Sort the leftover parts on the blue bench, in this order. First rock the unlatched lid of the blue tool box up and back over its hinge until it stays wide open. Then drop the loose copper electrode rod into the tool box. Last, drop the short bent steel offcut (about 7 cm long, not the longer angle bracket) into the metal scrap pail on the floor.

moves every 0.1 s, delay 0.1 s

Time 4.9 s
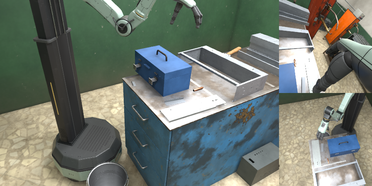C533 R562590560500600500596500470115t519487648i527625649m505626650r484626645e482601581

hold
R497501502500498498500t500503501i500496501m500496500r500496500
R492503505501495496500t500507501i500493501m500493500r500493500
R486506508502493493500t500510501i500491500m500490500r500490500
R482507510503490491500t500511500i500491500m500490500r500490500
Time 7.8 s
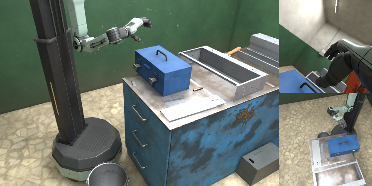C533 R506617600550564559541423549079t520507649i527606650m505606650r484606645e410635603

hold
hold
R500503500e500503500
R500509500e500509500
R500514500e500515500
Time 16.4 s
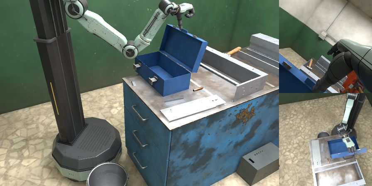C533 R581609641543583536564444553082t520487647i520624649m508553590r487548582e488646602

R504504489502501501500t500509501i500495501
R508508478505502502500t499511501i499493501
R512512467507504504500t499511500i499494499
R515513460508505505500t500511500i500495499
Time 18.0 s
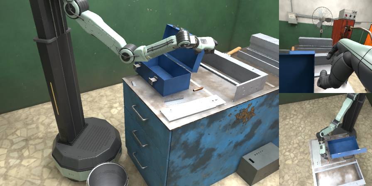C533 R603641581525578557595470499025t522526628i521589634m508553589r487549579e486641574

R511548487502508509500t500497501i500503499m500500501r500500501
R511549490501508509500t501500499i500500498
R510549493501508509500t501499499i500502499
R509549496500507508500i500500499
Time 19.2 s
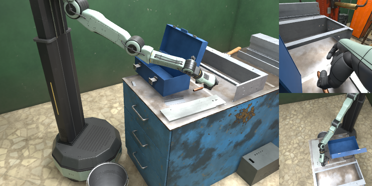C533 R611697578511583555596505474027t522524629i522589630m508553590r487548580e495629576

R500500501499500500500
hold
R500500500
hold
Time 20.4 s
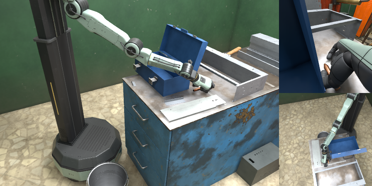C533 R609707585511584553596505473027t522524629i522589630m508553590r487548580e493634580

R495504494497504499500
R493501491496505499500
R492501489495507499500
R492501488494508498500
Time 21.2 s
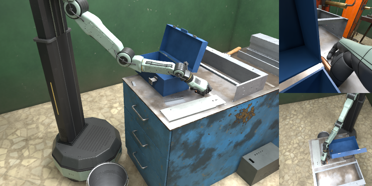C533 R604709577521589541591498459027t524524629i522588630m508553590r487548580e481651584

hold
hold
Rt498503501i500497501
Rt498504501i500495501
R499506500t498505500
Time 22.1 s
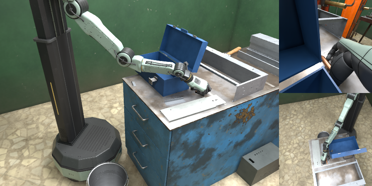C533 R604709577521589541591497458019t524528628i523581630m508553590r487548580e481651585

Rt498503501i500495500
Rt498499501i500495500
Ri501495500
Rt498500500i500499500
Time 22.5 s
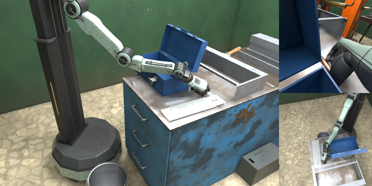C533 R604709577521589541591498458015t524530628i524575631m508553590r487548580e481651585

Rt499507499i501495498m500500498r500500499
Rt499514496i502490494m500499496r500500496
Rt500518494i503484491
Ri502488493m500500496r500500496
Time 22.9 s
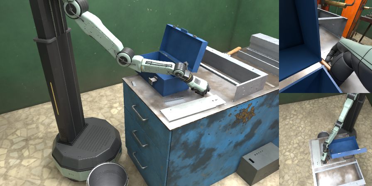C533 R604710577521589541591498458007t524535627i525570629m508552588r487548578e481651585

Rt500516495i503486493m500500496r500500497
R500502500r500500497
R501498500m500500496r500501497
R501494499i500485491m500500497r500501497
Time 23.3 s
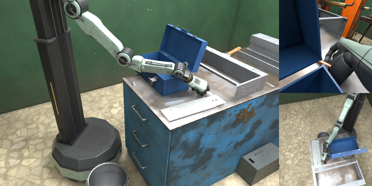C533 R604709577521589540591497458004t524538627i528569630m508553582r487549573e480651585

R502488496t503514495i499484491m500500496r500501497
R503483492t504509497i500488494m500500497r500501497
R505479489t504506498i502491496m500500497r500501497
R505480487t503508497i502490495m500501497r500501498
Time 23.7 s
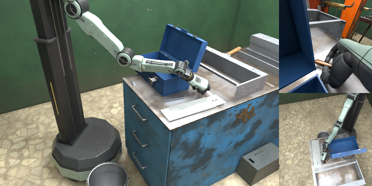C533 R605705575521589540591497458003t521539627i524569630m508553578r487550569e481651584

R505483487t503511496i502488493r500502499
R504487490t502513495i502486492m500501499
R502493495t503514494i502485491
Rt503516493i502483490
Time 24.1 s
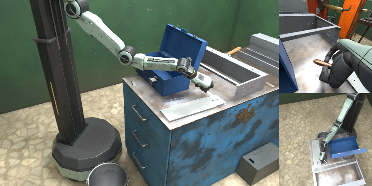C533 R607698570521589541591498459004t522539628i526569631m508554575r487552567e484647581

Rt504516493
Rt504517493i503482490
R500495497502499499500
R500486491506498499500
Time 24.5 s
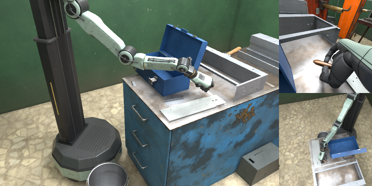C533 R607698570521589541591498459003t522539628i525568631m508554575r487552567e484647581

R495476488508498499500
R485468489509498499500
R477466495509498498500
R472469502506498498500
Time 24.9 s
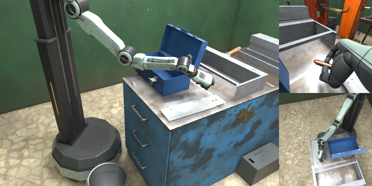C533 R604688566521584550592500461003t522539628i524568631m508554575r487552567e483646576

R470473507504498499500
R468476511503498500500
R466478515502498500500
R462480519
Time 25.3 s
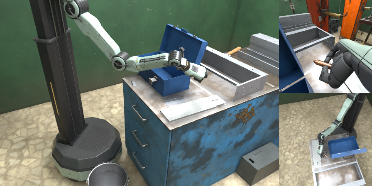C533 R592676568522580556593500463003t522539628i524568631m508554575r487552567e473656577

R459483523500498500500
R458488528498497501500
R459493532498497502500t505518492
R462501535498496503500
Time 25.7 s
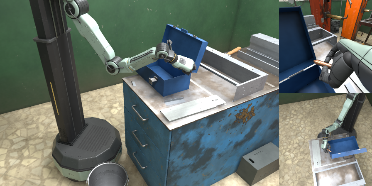C533 R574668577522581555593499464003t522539628i524568631m508554575r487552567e462666582

R465510536498494504500
R470520535498493505500
R477530533499492506500
R484538529500490508500
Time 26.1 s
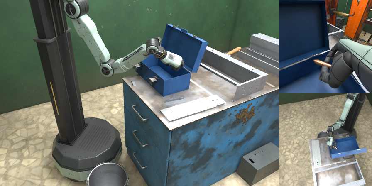C533 R558672592515584553596502470003t524539628i524568631m508554575r487552567e451673590

R490544523502488510500
R495544516504488509500
R499539508504490508500
R500531503504492507500
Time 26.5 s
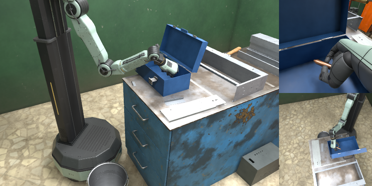C533 R552690603495583555598515487003t524539628i524568631m508554575r487552567e448674593

R500522501503494505500
R501513500502497503500
hold
R500500500
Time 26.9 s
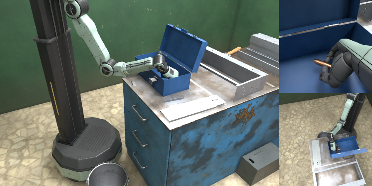C533 R552701604483579558597523497003t524539628i524568631m508554575r487552567e452673591

hold
hold
Rt502509497i502491495
Rt499500500i500499500
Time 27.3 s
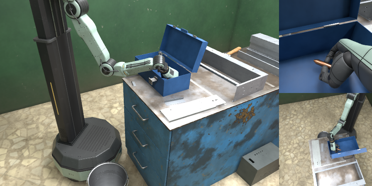C533 R552701604483579558597523497003t524539628i524568631m508554575r487552567e452673591

Rt500499500i500501500
hold
Rt500499499i500501499m500500501r500500501
Rt500496500i499507499m500499506r500498505
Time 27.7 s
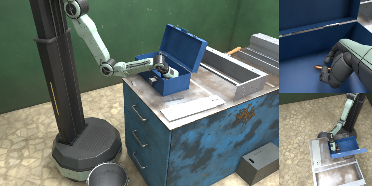C533 R552701604483579558597523497005t523538628i524569631m508554575r487552567e452673591

Rt499492502i499510499m500498509r500497508
Rt499492501i499510500m500498509r500497508
Rt499496500m500500507r500499506
Rt500500499m500500505r500499504
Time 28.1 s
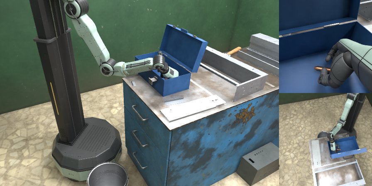C533 R552701604483579558597523497016t523530629i523579630m508552584r487549575e452673591

Rt500502500
Rm500500502
Rr500500501
Rt500501500
hold
R499493500499501498500i500499500
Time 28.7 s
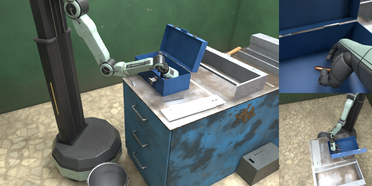C533 R552701604483579558597523497017t522531629i523581631m508552589r487548580e452673591

R497481500497502495500t500503500i500497499m500500499r500500499
R493469501496503492500t500501500i500499500m500501500r500501500
R487460501495504489500t500501500r500500501
R479456501495504488500m500500501r500500501
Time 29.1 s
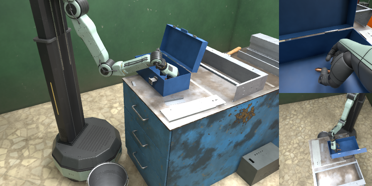C533 R551693604491583556598516493014t522533629i523579630m508552589r487548579e449674593

R471456501497502488500
R463461501499499488500
R457468501500497489500
R452477501501495492500
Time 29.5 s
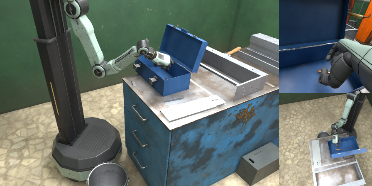C533 R539675604509586551599496489014t522533629i523580631m508552590r487548580e437679595

R449486501503492494500
R448496501504489495500
R448506501504487496500
R450516501504485498500
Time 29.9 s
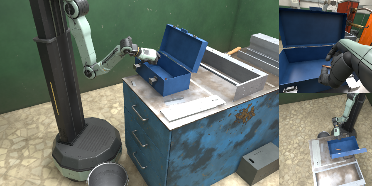C533 R518668604514583554599484499014t522533629i523580631m508552590r487548580e421682599

R454526501504484501500
R461534501503483503500
R468541501501482504500
R477543501498484505500
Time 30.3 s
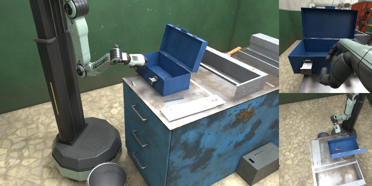C533 R497678604502580560597483519014t522533629i523580631m508552590r487548580e409683605

R486540501494487506500
R493530500491491505500
R497517499490495503500
R499508499493498502500
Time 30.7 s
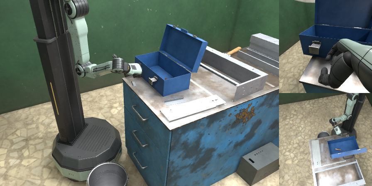C533 R490694604486584553592491539014t522533629i523580631m508552590r487548580e407683606

hold
R500500500499500500500
hold
R500500500
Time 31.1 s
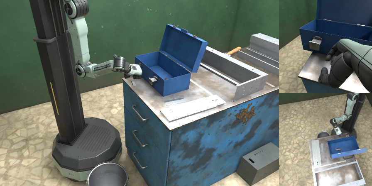C533 R489696604484587547591495541014t522533629i523580631m508552590r487548580e407683606

R500505497
R501514492
R501520490
R501521490
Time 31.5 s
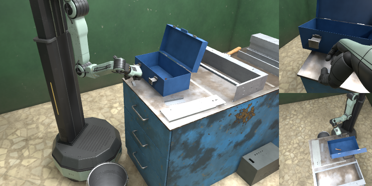C533 R489699602484587547591495541014t522533629i523580631m508552590r487548580e407683606

R500518492
R500515495
R500513498
R500510499
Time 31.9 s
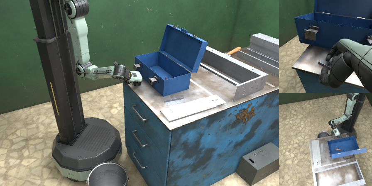C533 R490707599484587547591495541014t522533629i523580631m508552590r487548580e407683606

R500506499
R500506500
Rt498499501
R499505501500500501500
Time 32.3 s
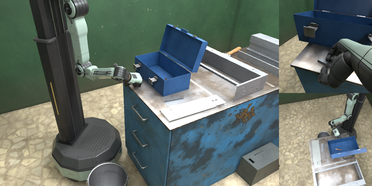C533 R490709598484587547591495541013t524533628i524579630m508552590r487548580e407683606

Rt497499501
Rt497499502
Rt498503501i500498501
Rt498504501i500496501
hold
R500505501t498503501i500496501
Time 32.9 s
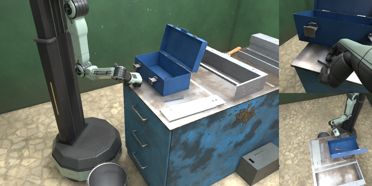C533 R490709598483587546591496541011t524535628i524577630m508552590r487548580e407683606

Ri500496501
hold
Rt498502500i500496501
Rt498503500i500496501
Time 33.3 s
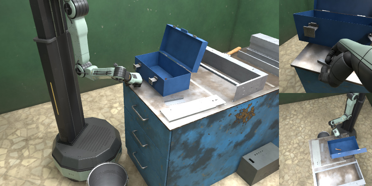C533 R490709598484587547591496541005t524538628i524572630m508552590r487548580e407683606

hold
Rt498503501i500497501
Rt498503501i500497501
Rt498503501i500497501
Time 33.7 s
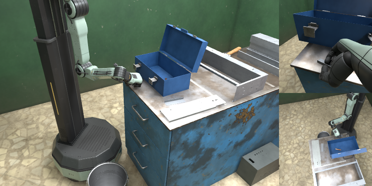C533 R490709598484587547591495541001t524541628i525568629m508552590r487548580e407683606

Rt498504500i500496501
Ri500497501
Rt499501499i500499500m500500499r500500499
Rt499508496i501494496m500500497r500500497
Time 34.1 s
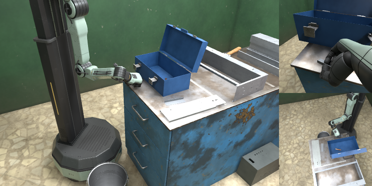C533 R490709598484587547591495541000t524544628i525564630m508552590r487548580e407683606

Rt501514493i503489493m500499496r500500496
Rt501515492i503488492m500500496r500500496
Rt501516492i503487493m500500496r500500496
Rm500500496r500500497
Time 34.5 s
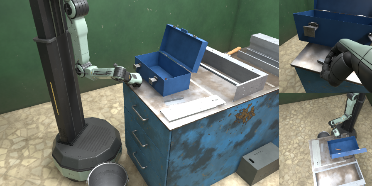C533 R490709598484587547591495541000t524545627i525562628m508552586r487549576e407683606

R500502501m500500496r500500497
R500498501m500500496r500501497
R500493503
R500486504t501514493i502488493m500500496r500501497
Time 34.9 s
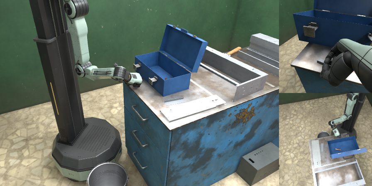C533 R490709598483587547591496540000t523545627i525562629m508553581r487549572e407683606

R500482506t501510495i502492495r500501497
R500480508t501505497i501495497m500500497r500501497
R499479509m500501498r500501498
R499480509t501507497i500493496r500502499
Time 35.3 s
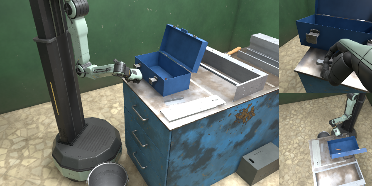C533 R490702601483587547591496541000t523546627i527562629m508553577r487550568e407683606

R500486507t501509496i501492495
R500493504t502511495i502490494m500501500
Rt502510495i502491494
Rt501506497i501495496m500501499r500500499
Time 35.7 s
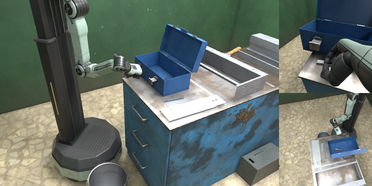C533 R489696604483587546591496541000t522546628i525562630m508554575r487552567e408683605

Ri501495497
R499499496502501499500t501505498
R497498491504503497500m500500501r500500501
R496498481506507496500t502506497i501493496
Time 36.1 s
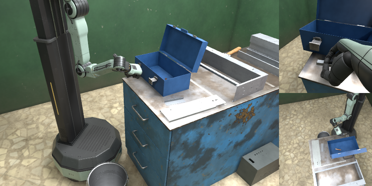C533 R489695603484586548591495540000t523546627i526563630m508555575r487552566e408683605

R495498466506511497500
R495500455503514500500t502508497i501492496
R496503450500515502500t502510496i501491495
R496507449498515504500t502511495i502489494
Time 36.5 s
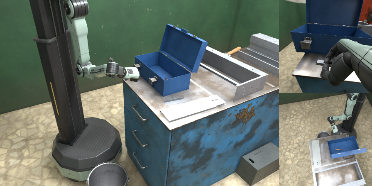C533 R488694590496583556596488525000t523546628i526563630m508555576r487552567e408683606

R496510449497516505500t503513493i503488492
R494514450495516506500t503515492i503486491
R493517452494515507500t503516491i503485490
R492520454493515508500
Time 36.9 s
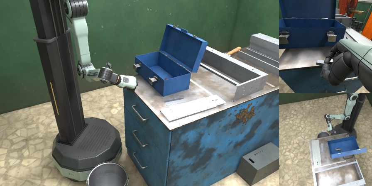C533 R486699568504585553600495501000t523546628i525562630m508555576r487552568e411683601

R491523457492515509500t503517490i503484489
R489526460491515510500
R488528464490514510500
R487531467490513510500
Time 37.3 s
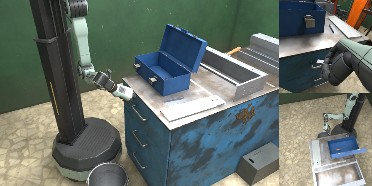C533 R483709548504590544598506479000t523547628i526562630m508555576r487552568e412683598

R485535469489512511500
R484538472489511511500
R483540476488511511500
R482543479488510512500
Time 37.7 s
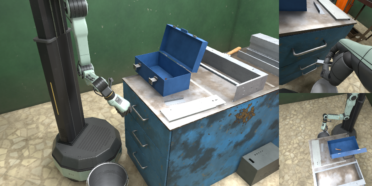C533 R476724534497595531590516460000t523547628i526562630m508555576r487552568e412683600

R482544482488508512500
R482545484488506511500
R481546487488505511500
R481547489488504512500
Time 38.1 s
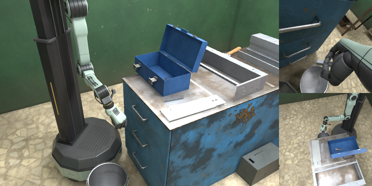C533 R468743525484597517581523446000t523547628i526562630m508555576r487552568e410683603

R481548491488502512500
R481548492488500511500
R481549493488499511500
R482548493489497512500
